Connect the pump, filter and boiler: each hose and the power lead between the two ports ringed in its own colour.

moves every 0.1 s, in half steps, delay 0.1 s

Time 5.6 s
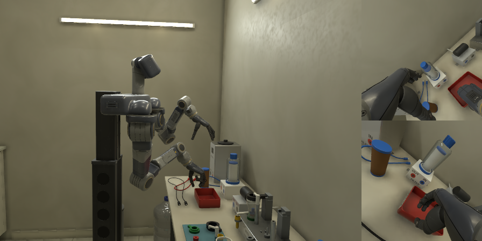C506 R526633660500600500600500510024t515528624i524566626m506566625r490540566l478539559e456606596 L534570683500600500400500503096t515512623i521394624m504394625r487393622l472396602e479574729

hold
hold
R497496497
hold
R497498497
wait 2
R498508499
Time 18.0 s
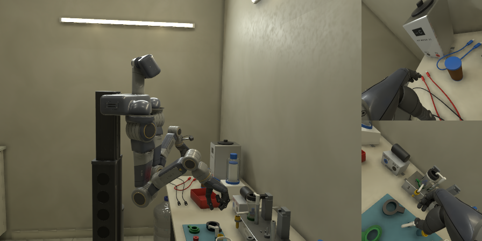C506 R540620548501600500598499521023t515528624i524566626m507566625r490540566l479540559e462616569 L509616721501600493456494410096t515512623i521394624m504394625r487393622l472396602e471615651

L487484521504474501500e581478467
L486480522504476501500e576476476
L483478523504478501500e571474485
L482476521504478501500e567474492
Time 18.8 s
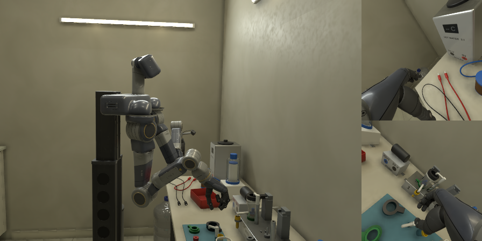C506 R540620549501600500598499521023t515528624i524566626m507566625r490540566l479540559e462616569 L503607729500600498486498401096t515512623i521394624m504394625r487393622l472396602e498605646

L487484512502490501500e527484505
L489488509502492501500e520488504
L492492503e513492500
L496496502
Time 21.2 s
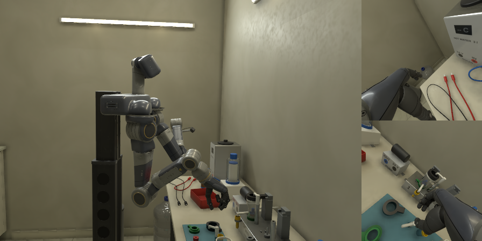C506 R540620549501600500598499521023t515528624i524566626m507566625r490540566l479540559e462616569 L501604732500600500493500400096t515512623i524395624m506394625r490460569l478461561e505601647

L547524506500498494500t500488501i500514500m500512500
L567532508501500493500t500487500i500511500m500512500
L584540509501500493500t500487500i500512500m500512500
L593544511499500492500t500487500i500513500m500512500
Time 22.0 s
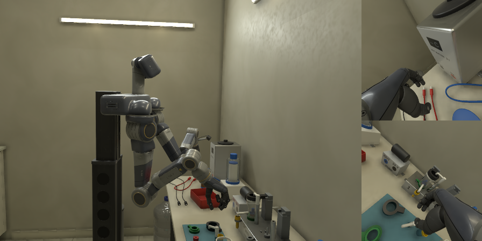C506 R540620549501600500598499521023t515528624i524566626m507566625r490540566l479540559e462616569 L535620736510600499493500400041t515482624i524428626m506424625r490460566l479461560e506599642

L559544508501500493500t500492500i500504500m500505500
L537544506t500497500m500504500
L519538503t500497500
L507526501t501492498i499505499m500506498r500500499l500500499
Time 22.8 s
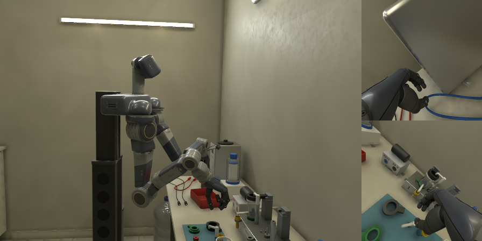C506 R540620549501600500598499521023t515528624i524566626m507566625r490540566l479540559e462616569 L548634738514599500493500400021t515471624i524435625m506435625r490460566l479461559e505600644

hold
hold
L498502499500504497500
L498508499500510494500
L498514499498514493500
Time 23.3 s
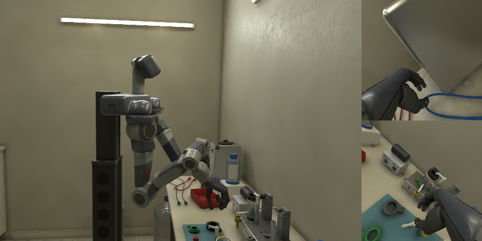C506 R540620549501600500598499521023t515528624i524566626m507566625r490540566l479540559e462616569 L548634738515599499490501401023t515472624i524434625m506434625r490460566l478461560e503601644

L498518499498518493500
L500522500498518493500
L500524500500516494500
L498520499498510496500
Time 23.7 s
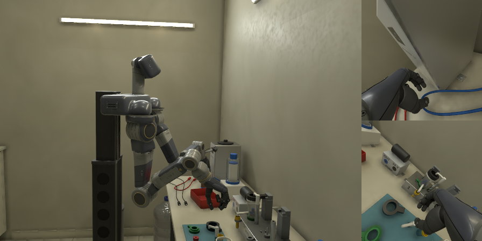C506 R540620549501600500598499521023t515528624i524566626m507566625r490540566l479540559e462616569 L549639738520598496477500403023t515472624i524434625m506434625r490460566l478461560e499605646

L498516499500506497500
L498512499
L498508499
L498504499
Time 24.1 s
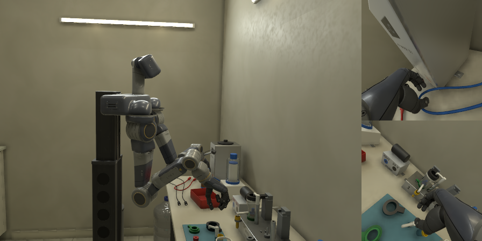C506 R540620549501600500598499521023t515528624i524566626m507566625r490540566l479540559e462616569 L549642738521598495474500403023t515472624i524434625m506434625r490460566l478461560e497606646

hold
hold
L497498500
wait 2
Lt500494500i500505500m500505500
hold
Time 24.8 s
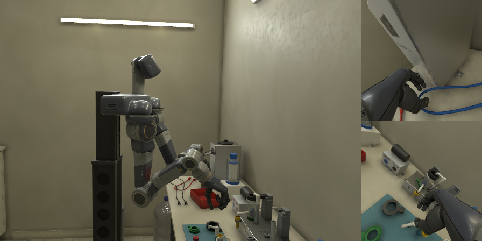C506 R540620549501600500598499521023t515528624i524566626m507566625r490540566l479540559e462616569 L549643738520598495474500403022t515471624i524434625m506435625r490460566l478461560e496606646

Li500505500m500505500
Lt500495500i500505500m500505500
Lt500496500i500505500m500505500
Lt500495500i500505500m500505500
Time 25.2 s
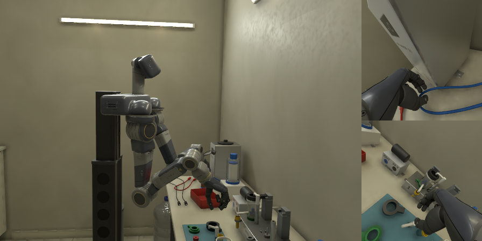C506 R540620549501600500598499521023t515528624i524566626m507566625r490540566l479540559e462616569 L549642738520598495474500403008t515464625i524441626m506442626r490460566l478461560e496606646

Lt500495500i500506500m500505500
Lt500495500i500506500m501505500
Lt500494500i500506500m500506500
Lt500493499i499508499m500507499
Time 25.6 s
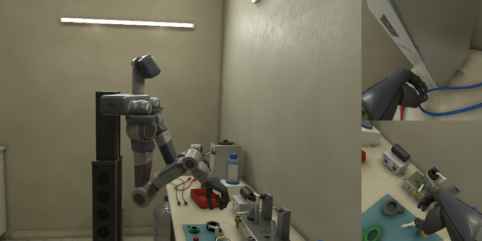C506 R540620549501600500598499521023t515528624i524566626m507566625r490540566l479540559e462616569 L549642738520598495474500403003t515463626i525445627m507446627r490460566l478461560e496606646

Lt500496499i499508498m500508499
Lt500489497i498506498m500506497l500500499
Lt500484495i498508497m499507495r500499498l501500498
Lt501479494i497509497m499508495r500500497l501500497
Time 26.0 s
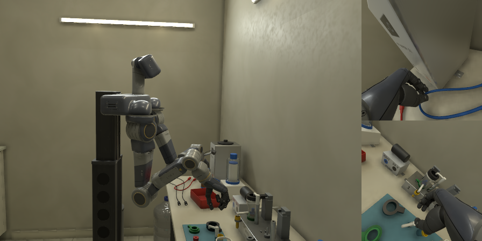C506 R540620549501600500598499521023t515528624i524566626m507566625r490540566l479540559e462616569 L549643738520598495474500403001t515465626i524449626m507448627r490460565l478461559e496606646

Lr500500497
Lr500500497l501500497
Lr500500497
Ll501500498
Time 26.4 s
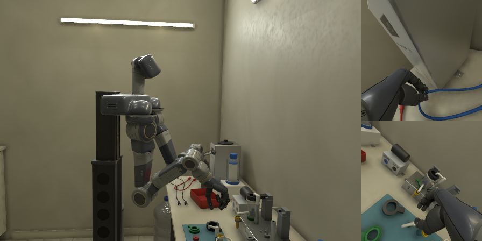C506 R540620549501600500598499521023t515528624i524566626m507566625r490540566l479540559e462616569 L549643738520598495474500403001t516463626i525447626m508448627r490460561l479461555e496606646

Lr500500497l500500498
Ll500500498
L496498502r500499497l500500498
L489500506498502499500l500499498
L481500513498504499500
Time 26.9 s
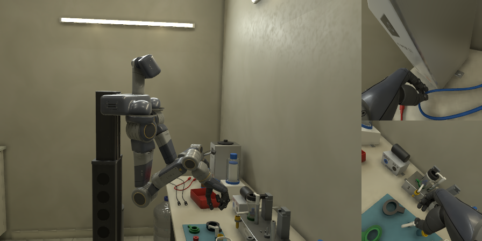C506 R540620549501600500598499521023t515528624i524566626m507566625r490540566l479540559e462616569 L548643738521598495474500403001t516463626i525447626m508448627r490459558l479461553e496606647

L474502518500504500500r500499499e501502511
L473502519500504500500l500499499
L476500519500504500500r499499499
L477500517r499499499l500499499
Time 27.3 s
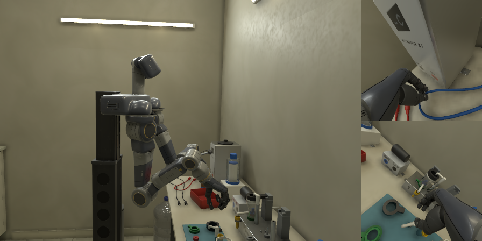C506 R540620549501600500598499521023t515528624i524566626m507566625r490540566l479540559e462616569 L543643742520598494471500404001t516463626i525447626m508448627r490458557l478459551e496607650

L481500513500502500500
L487500510r500499499
L489500506500502500500
hold
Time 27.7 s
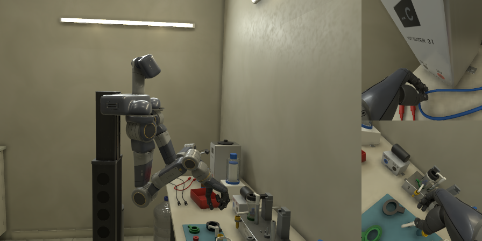C506 R540620549501600500598499521023t515528624i524566626m507566625r490540566l479540559e462616569 L540643745520598493469500405001t516463626i525447626m508448627r490457556l478459551e495608652

hold
hold
hold
hold
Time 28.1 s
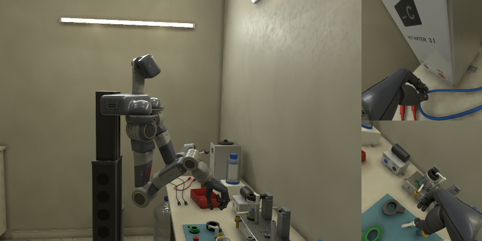C506 R540620549501600500598499521023t515528624i524566626m507566625r490540566l479540559e462616569 L539643745520598493469500405001t516463626i525447626m508448627r490457556l478459551e495608652

L497498500500492497500
L496498499500484497500
L497498497500478497500
L497496497500474497500
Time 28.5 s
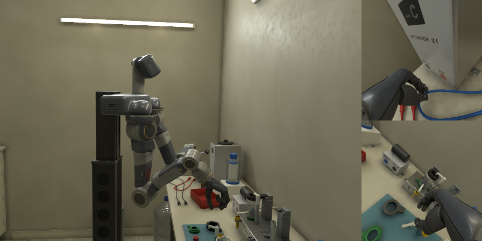C506 R540620549501600500598499521023t515528624i524566626m507566625r490540566l479540559e462616569 L539643745522597495480500402001t516463626i525447626m508448627r490457556l478459551e496607649

L497496497500476497500
L496498499500478497500
L496498499498484499500
L497498497500488500500
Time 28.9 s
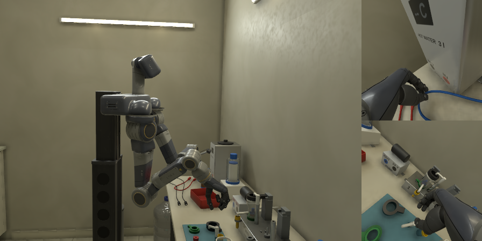C506 R540620549501600500598499521023t515528624i524566626m507566625r490540566l479540559e462616569 L539643744525597499496500400001t516463626i525447626m508448627r490457556l478459551e498605646

hold
hold
hold
hold
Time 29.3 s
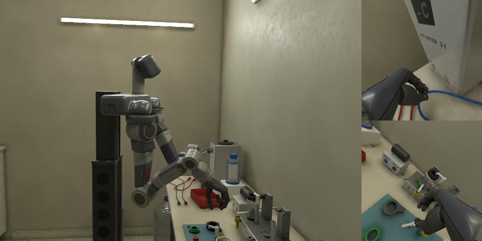C506 R540620549501600500598499521023t515528624i524566626m507566625r490540566l479540559e462616569 L539643744525597500498500400001t516463626i525447626m508448627r490457556l478459551e499605645

L492498503500492500500
L485498508500484500500
L482498508500480500500
L481498510500478500500
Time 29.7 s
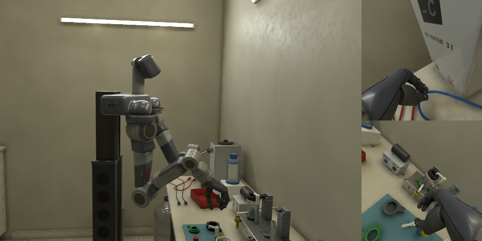C506 R540620549501600500598499521023t515528624i524566626m507566625r490540566l479540559e462616569 L537643745524597502506500400001t516463626i525447626m508448627r490457556l478459551e500604645

L481498510500480500500
L484498510500482500500e521486497
L486498507500486500500
L490498505500488500500m498509495
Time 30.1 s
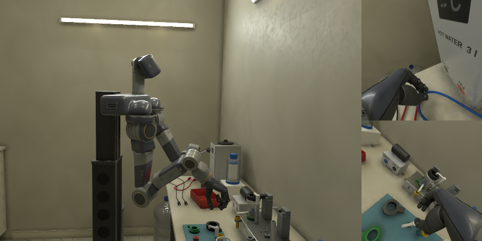C506 R540620549501600500598499521023t515528624i524566626m507566625r490540566l479540559e463616569 L533643748524597505521500402001t516463626i525447626m508448627r490457556l478459551e504601644

hold
L497498500
hold
hold
hold
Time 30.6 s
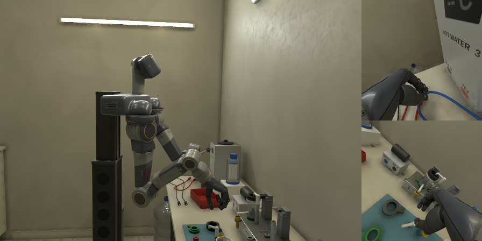C506 R540620549501600500598499521023t515528624i524566626m507566625r490540566l479540559e463616569 L533643748524597506524500403001t516463626i525447626m507447627r490457556l478459551e505600644

Lt500489496i499503499m499502497r500501502l500501501
Lt500504498i500490500m499490498r500502506l501502505
Lt499514498i499487499m499482498r500503507
Lt500516498i500480499m499482499r500501507
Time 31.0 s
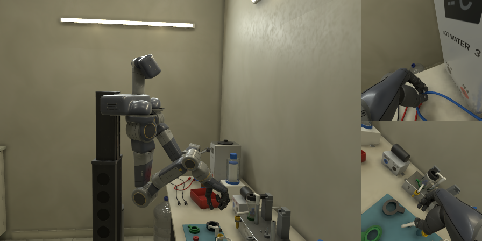C506 R540620549501600500598499521023t515528624i524566626m507566625r490540566l479540559e463616569 L533643748524597506524500403005t515464625i524445627m507443625r490459559l478460554e505600644

Li499486499m500488500l500500502
Lt500505500m500496501r500499503l500500502
Lr500500502
Lm500501500l500500502
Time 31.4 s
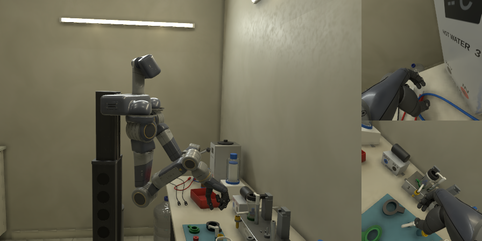C506 R540620549501600500598499521023t515528624i524566626m507566625r490540566l479540559e463616569 L533643748524597506524500403035t515478624i523428625m506428626r490460566l478461558e505600644

hold
Ll500500502
hold
L498494499
L497476500498500499500l501500500
L499456502497504500500
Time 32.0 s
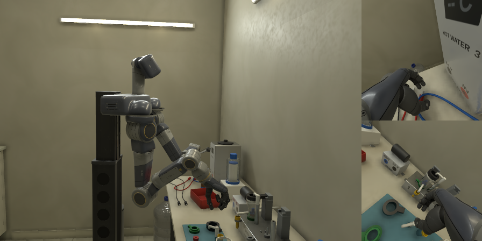C506 R540620549501600500598499521023t515528624i524566626m507566625r490540566l479540559e463616569 L533640748524597506524500403035t515478624i523428625m506429625r490460566l478461560e505600644

L502432501493512502500
L505416497489520504500
L514414483486532504500
L523422467486542504500
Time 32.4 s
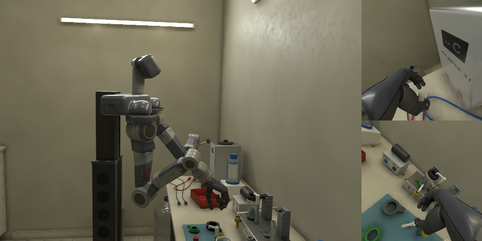C506 R540620549501600500598499521023t515528624i524566626m507566625r490540566l479540559e463616569 L535624746522597495509493401035t515478624i523428625m506429625r490460566l479461559e513595649

L530434444493542502500
L535442422500536500500e499488462
L540452408505532494500e481498442
L543462405509532492500e464508437
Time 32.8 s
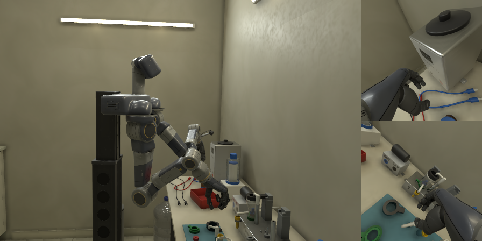C506 R540619549501600500598499521023t515528624i524566626m507566625r490540566l479540559e462616569 L542612734519597488484491402035t515478624i523428625m506429625r490460566l479461559e515592646

L546478410511534494500
L551492420511540494500
L552514437510546495500
L553532456508550497500
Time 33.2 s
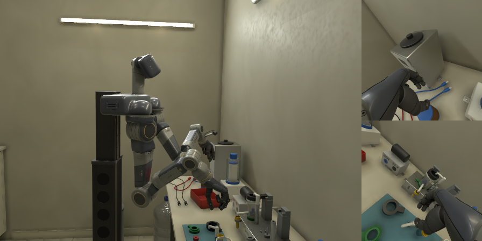C506 R540620548501600500598499521023t515528624i524566626m507566625r490540566l479540559e462616569 L553609715520597491456501410035t515478624i523428625m506429625r490460566l479461559e505596635

L552548476506552500500
L549558489505552504500
L548566502506550505500
L549572508507546504500e510508538
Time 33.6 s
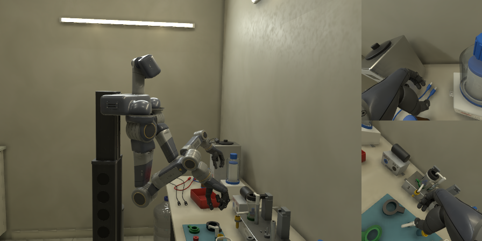C506 R540620549501600500598499521023t515528624i524566626m507566625r490540566l479540559e462616569 L566622710513598488422503438035t515478624i523428625m506429625r490460566l479461559e501602641

L545572509507540504500
L541566511505532504500
L534556513503520503500
L528544511504510501500
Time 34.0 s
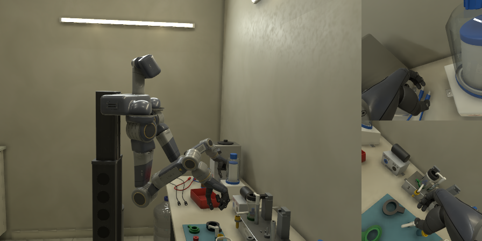C506 R540620549501600500598499521023t515528624i524566626m507566625r490540566l479540559e462616569 L575637712507599489409502458035t515478624i523428625m506429625r490460566l479461559e503602648

L519530506
L511516502
L506506500
L500502500
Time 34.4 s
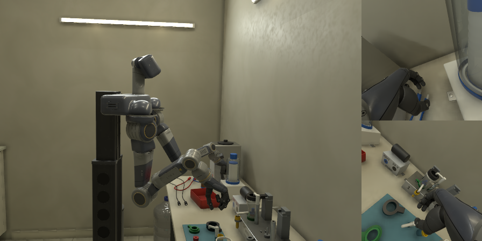C506 R540620549501600500598499521023t515528624i524566626m507566625r490540566l479540559e462616569 L578641713506599491408502460035t515478624i523428625m506429625r490460566l479461559e504602649

hold
hold
L490488505500492500500
L482482511500486500500
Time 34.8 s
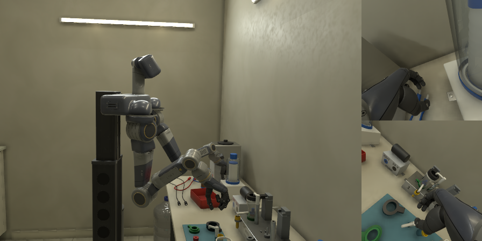C506 R540620549501600500598499521023t515528624i524566626m507566625r490540566l479540559e462616569 L578641714507599491409502458035t515478624i523428625m506429625r490460566l479461559e504602649

L478492513500484500500
L478504513500484500500
L484508510500488500500
L490508505500492500500
